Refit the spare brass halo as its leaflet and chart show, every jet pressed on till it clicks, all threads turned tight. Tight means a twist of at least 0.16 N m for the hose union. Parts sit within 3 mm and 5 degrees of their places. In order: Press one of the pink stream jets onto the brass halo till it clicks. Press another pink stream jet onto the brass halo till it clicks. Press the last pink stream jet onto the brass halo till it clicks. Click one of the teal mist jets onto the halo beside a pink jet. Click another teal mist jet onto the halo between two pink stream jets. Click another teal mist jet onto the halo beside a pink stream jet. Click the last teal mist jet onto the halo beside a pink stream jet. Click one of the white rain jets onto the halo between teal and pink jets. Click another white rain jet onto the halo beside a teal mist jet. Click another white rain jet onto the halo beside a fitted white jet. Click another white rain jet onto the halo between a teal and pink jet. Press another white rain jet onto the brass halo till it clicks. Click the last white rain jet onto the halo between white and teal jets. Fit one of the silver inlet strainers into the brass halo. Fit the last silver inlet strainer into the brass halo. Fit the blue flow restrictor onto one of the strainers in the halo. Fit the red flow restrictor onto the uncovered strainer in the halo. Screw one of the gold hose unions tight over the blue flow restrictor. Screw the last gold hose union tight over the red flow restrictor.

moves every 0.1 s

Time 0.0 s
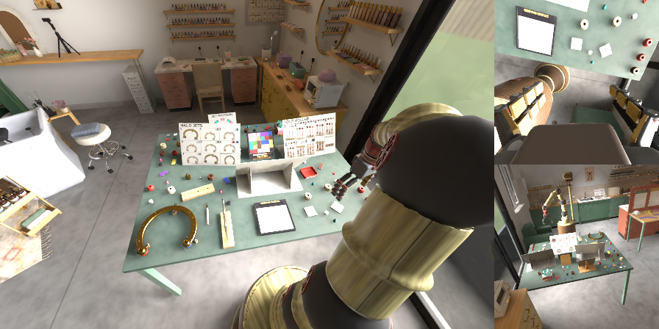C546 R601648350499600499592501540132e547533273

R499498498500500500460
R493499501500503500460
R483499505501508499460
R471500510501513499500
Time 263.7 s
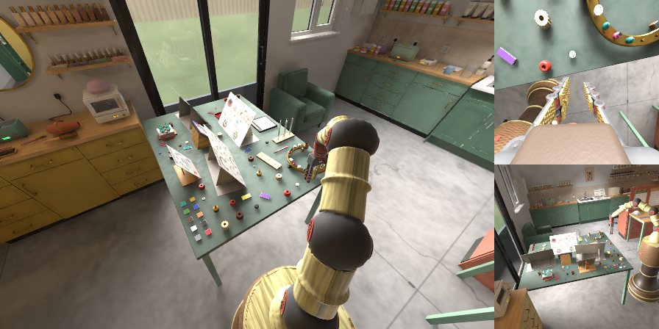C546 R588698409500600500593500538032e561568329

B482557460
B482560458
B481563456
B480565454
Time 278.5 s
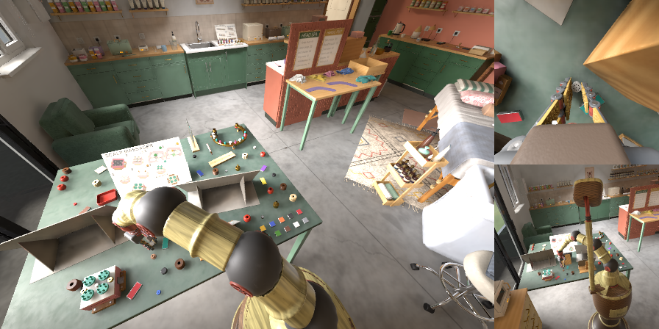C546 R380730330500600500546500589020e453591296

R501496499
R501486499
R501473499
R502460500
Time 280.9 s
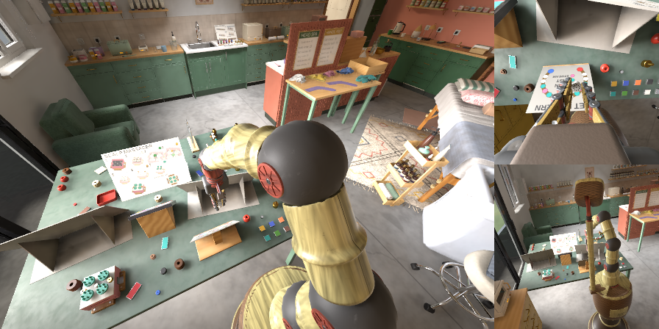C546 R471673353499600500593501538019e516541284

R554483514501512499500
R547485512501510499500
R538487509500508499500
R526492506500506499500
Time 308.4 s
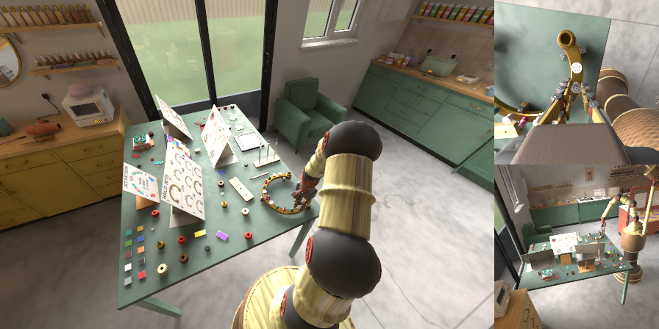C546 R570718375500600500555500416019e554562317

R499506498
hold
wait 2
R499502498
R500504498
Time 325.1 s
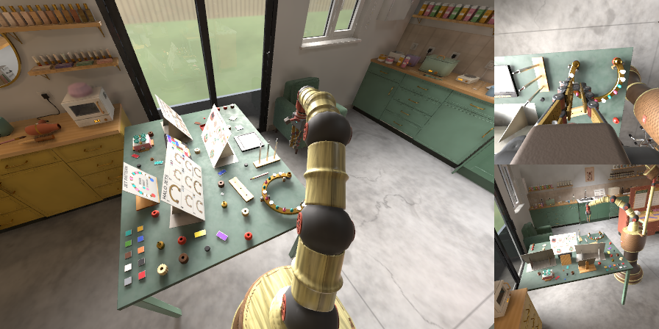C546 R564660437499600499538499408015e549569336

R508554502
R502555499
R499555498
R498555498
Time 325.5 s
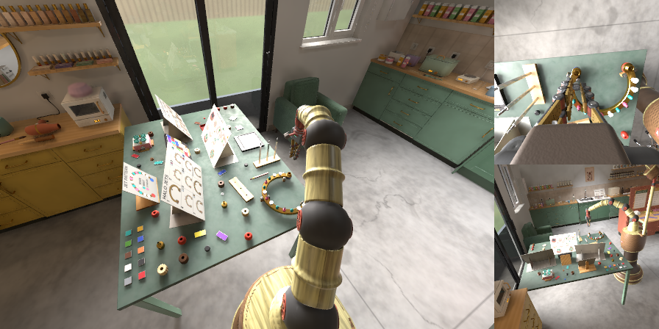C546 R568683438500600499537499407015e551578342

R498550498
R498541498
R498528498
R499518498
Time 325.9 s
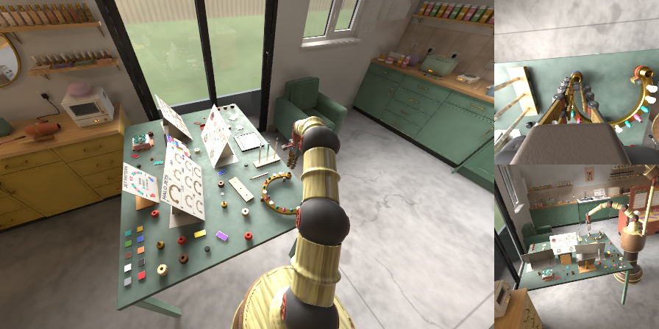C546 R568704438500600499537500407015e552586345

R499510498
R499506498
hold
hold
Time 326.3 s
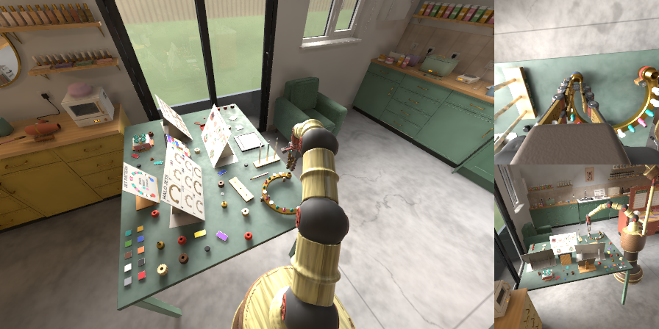C546 R568708438500600500537500407015e552588346

hold
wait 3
R498498498
hold
hold
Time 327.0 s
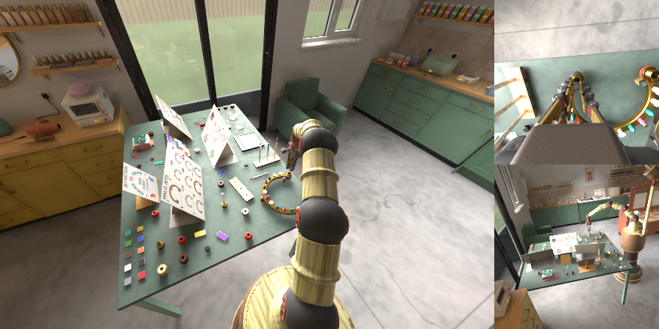C546 R567708438500600500537500407015e552588346

hold
hold
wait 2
R499507498
R499516497
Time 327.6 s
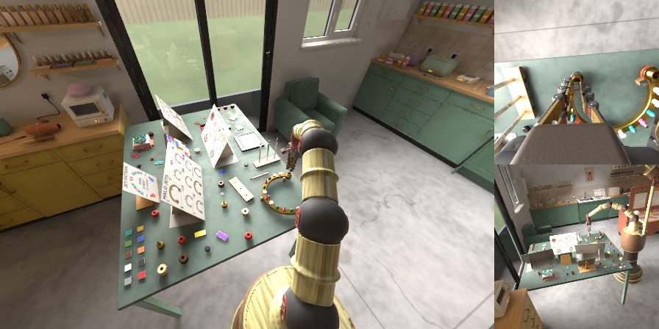C546 R567710438500600500537500407015e552588347

R499518497
R500512499
R500507498
R500504498
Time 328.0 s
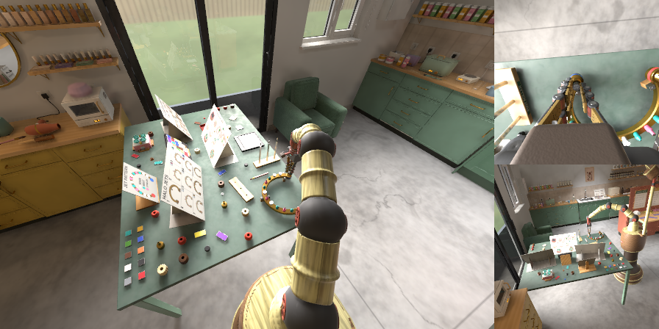C546 R567716437500600500537500407015e552592348

R499503499
R499503499
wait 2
R500499498500500500512
hold
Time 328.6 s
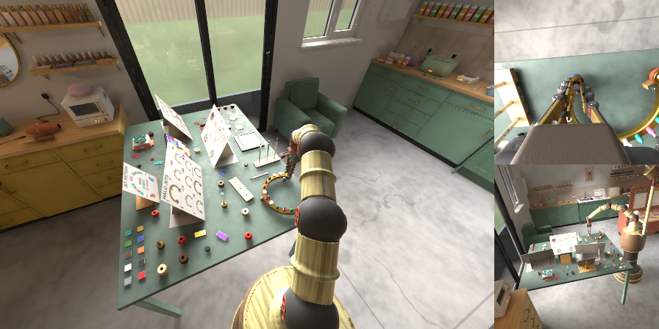C546 R567717438500600500537500407015e552593349

hold
hold
hold
R499499499
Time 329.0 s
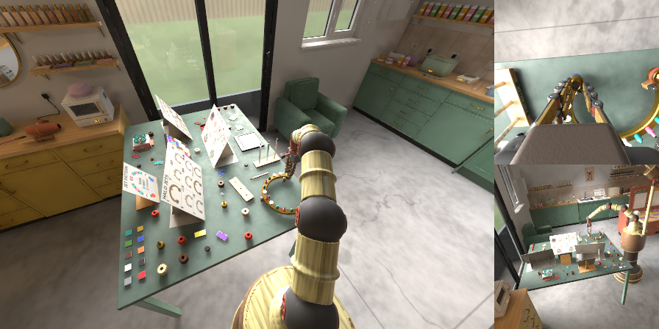C546 R567717438500600500537500407027e552593349

R499497500
R499486499
R498472498
R492459497501498500500
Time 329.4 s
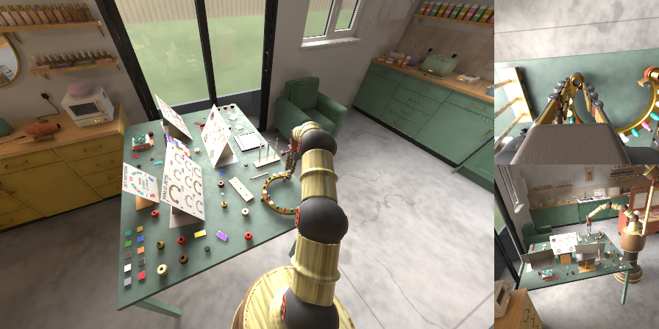C546 R567711437500600500537500407028e552590347

R483458493500495500500
R466471489500490500500
R452489485500485500500
R444499483499483500500
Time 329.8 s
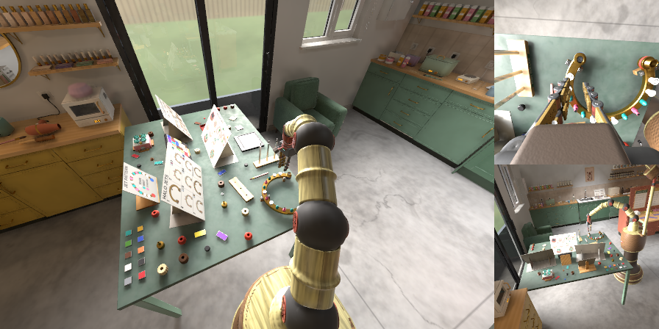C546 R551701434500600501552501415028e545580342

R443499484499482500500
R444498483500482500500
R445498482500482500500
R445497482500483501500
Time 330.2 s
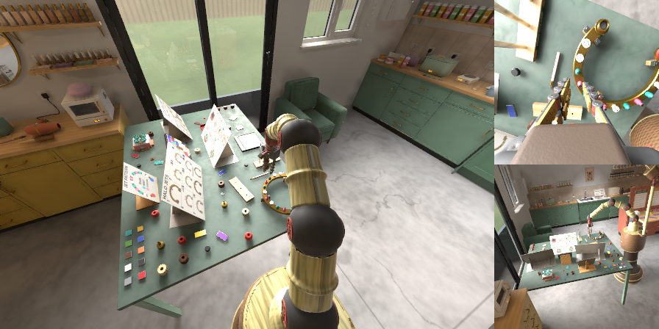C546 R528701427501600500572500431028e534575338

R444498483500483501500
R444498483500483501500
R444498483500482500500
R444498483499482500500
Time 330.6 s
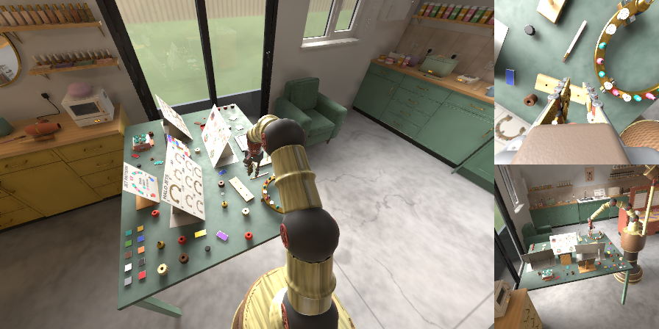C546 R508701421500600501586500449028e523572335

R444498483499483500500
R445498483500483501500
R445499483500482501500
R445498483500482501500
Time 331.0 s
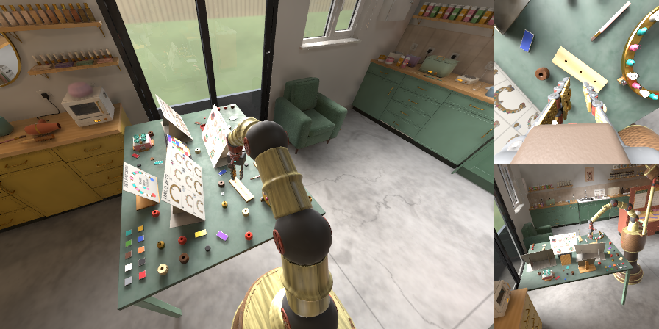C546 R482701414501600500597499476028e511572332

R446499484500483501500
R449507485500484501500
R456516486500486501500
R473528491500491501500
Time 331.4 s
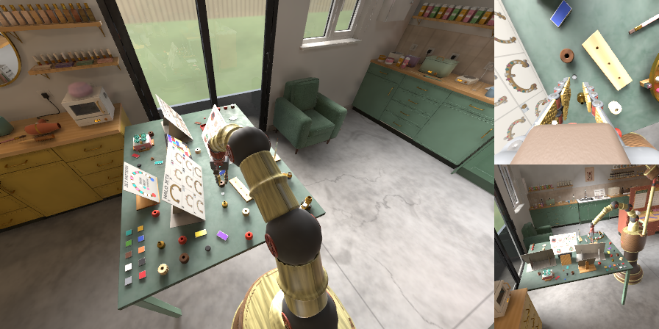C546 R463705409500600500600500496028e501575330

R491534497
R502530499
R504519500
R502509500
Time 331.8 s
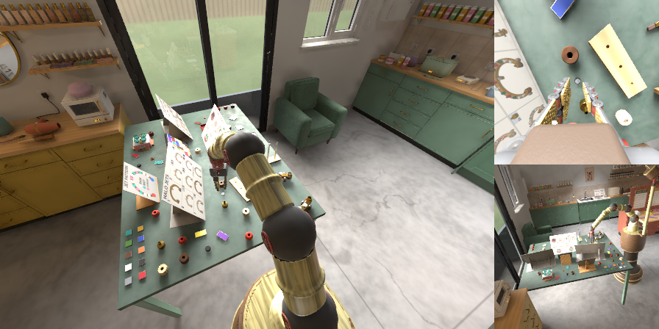C546 R461717408500600500600500499028e498581333

R501506498500500500500
R501503499
hold
hold
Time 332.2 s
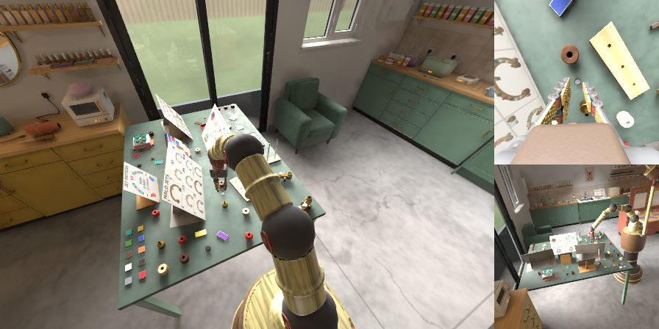C546 R461719408500600500600500499028e497583334

hold
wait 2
R502498500
R503498500
hold
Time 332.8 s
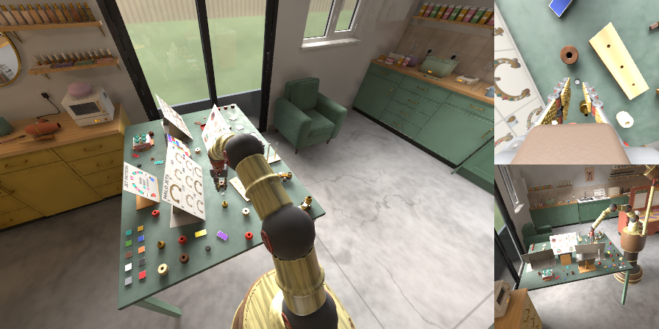C546 R461719408500600500600500499028e498583334

hold
hold
R502507497
R503514495
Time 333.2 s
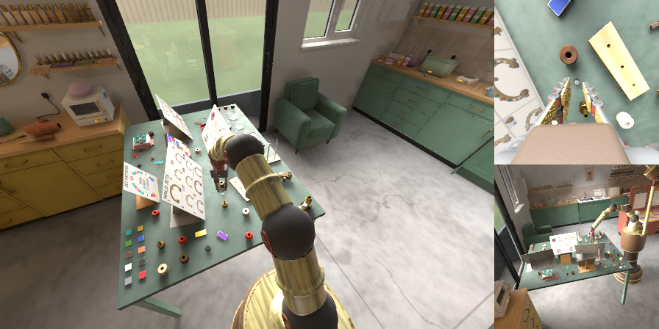C546 R461721408500600500600500499028e497583335

R503518495
R502515498
R501515499
R501513499
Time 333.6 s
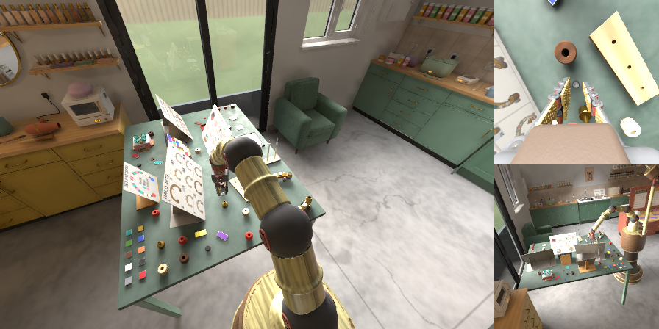C546 R462728407500600500600500499028e497587336

R501508499
R501504499
R501501500
hold
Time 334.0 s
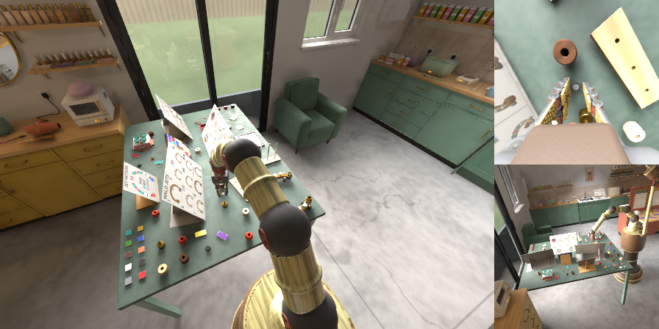C546 R461731407500600500600500499028e496589337

hold
hold
R501498499500500500485
hold
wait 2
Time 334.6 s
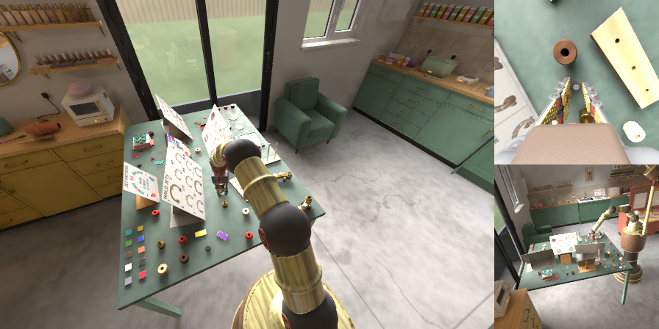C546 R461731407500600500600500499023e496589337

hold
hold
hold
hold
R502492500500500500496
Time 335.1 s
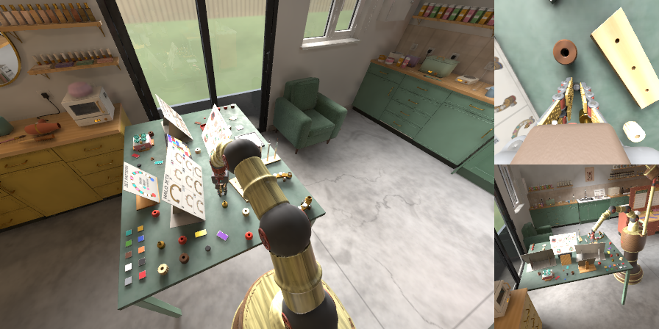C546 R461731407500600500600500499016e496589337

R502480500
R501467500
R501457499
R504451498500501500500
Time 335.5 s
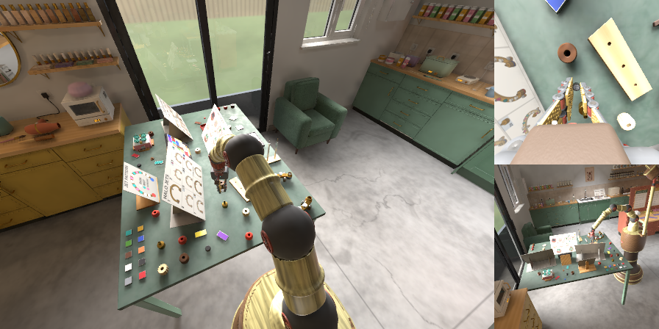C546 R462720407500600500600500499015e498582333

R510447498
R523455497499504500500
R540471495499507500500
R553487493499509500500
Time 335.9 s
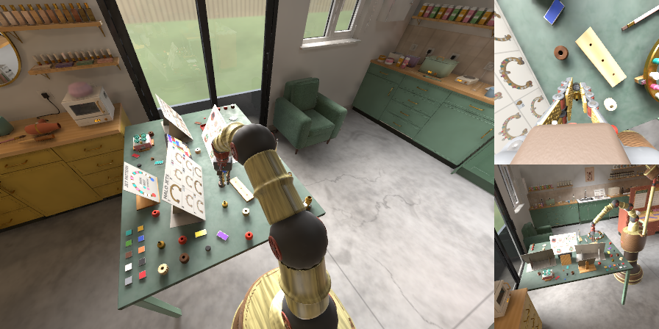C546 R471702406500600500600500493015e505570328

R558495493500510500500
R558498493500510500500
R557499493500510499500
R557499492499510499500
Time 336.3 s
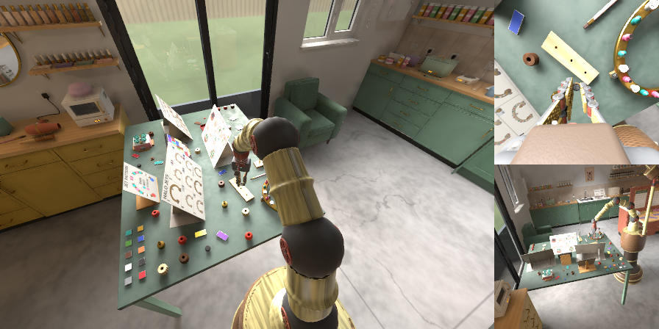C546 R494701403499600500598501479015e517564324

R557499492500510499500
R557499492500510499500
R557498492500510499500
R557499492500510499500
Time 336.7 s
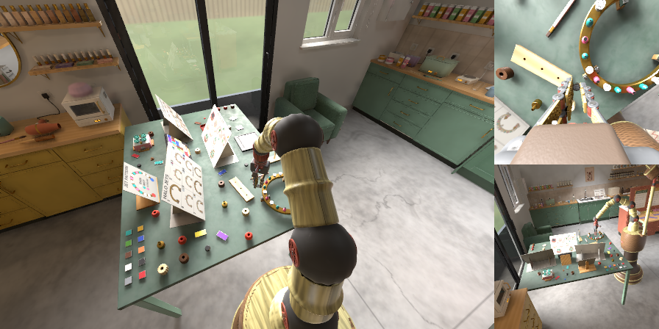C546 R517701400499600500593501464015e528561322

R557499493500510499500
R557499493500510499500
R556498493500510499500
R556498492500510499500
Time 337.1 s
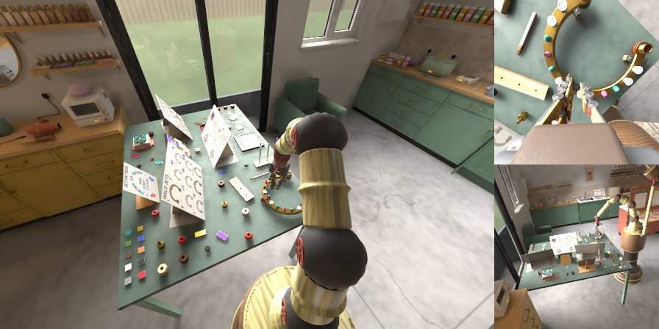C546 R541702397499600500587501451015e539560320

R556498492500510499500
R556498492500510499500
R556498492500510499500
R556499492500510499500
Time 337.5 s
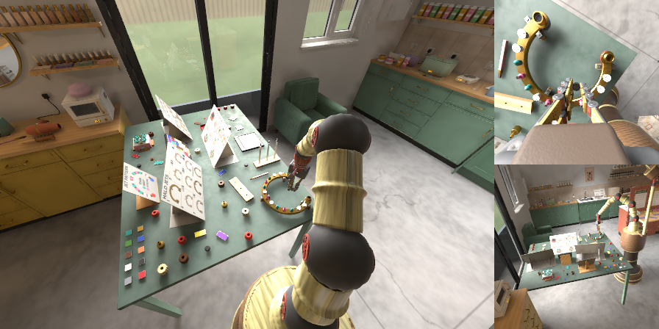C546 R565701394499600500579501439015e549560319

R556499492500510499500
R550500493500509499500
R540503495500507499500
R525508496500504499500
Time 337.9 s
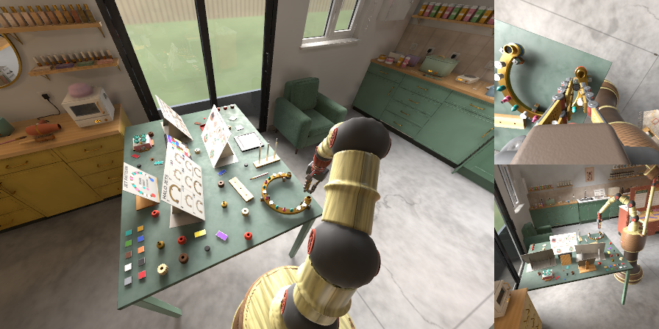C546 R585703392499600500570501429015e559562319

R510512498500502499500
R501512499
R498508499
R499503499
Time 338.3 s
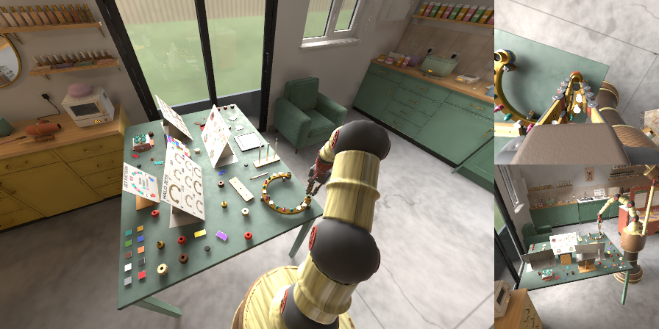C546 R588708391500600500569500428015e561565321

R500500498
hold
hold
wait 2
R499498499
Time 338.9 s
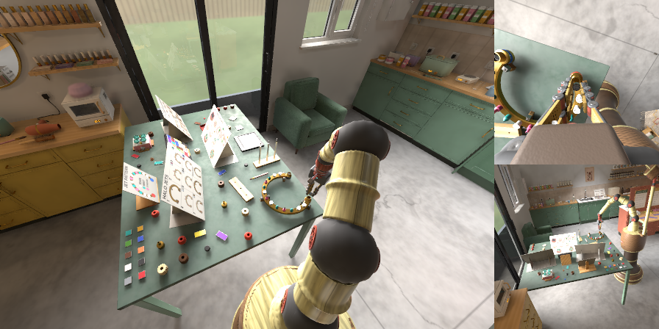C546 R588708391500600500569500428015e561565321

R497498499
hold
hold
hold
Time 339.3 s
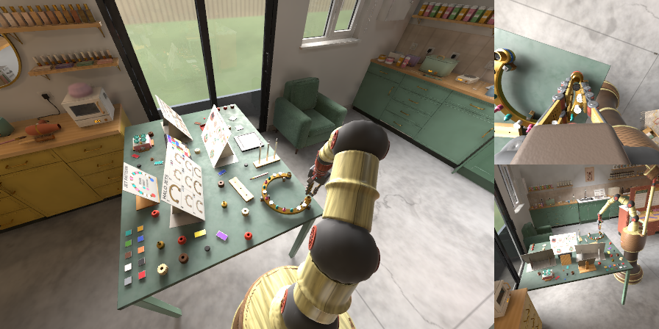C546 R588708391500600500569500428015e561565321

hold
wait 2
R500507498
R501515498
R501517498
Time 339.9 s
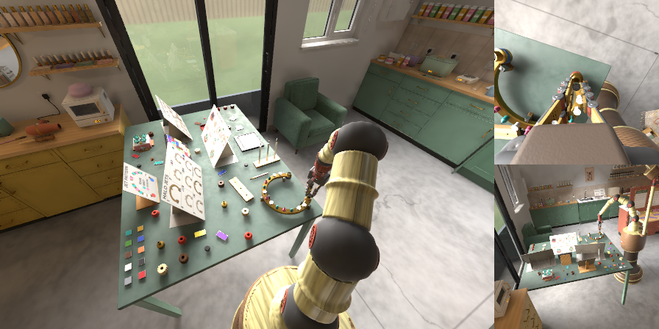C546 R588712391500600500569500428015e562567323

R500512499
R499507498
R499504499
R500503499
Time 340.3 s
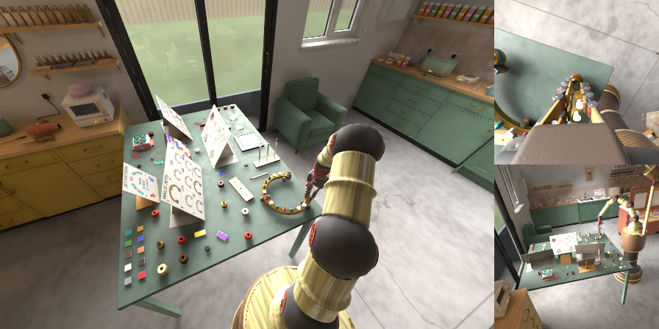C546 R588716391500600500569500428015e563569324

R500503499
hold
hold
R499499499500500500512
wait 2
